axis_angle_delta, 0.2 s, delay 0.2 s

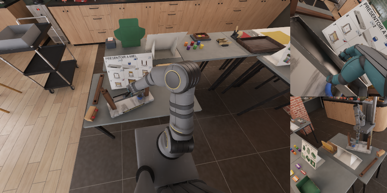R 463 196 140, 0 0 -100, 95 31 0, 43, tips 13 11 105, 17 66 105, 4 66 105. Base. Camera 9 149 771, 54 -8 -84, -15 -99 0

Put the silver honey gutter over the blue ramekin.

position: 0.0 0.0 -1.8; rotation: -0.15 -0.98 -0.16 0.5; gripper: 2.8; thumb: 0.1 1.9 -0.3; index: 0.0 -1.1 -0.2; middle: -0.1 -0.7 -0.2
base: 0.0 0.0 0.0
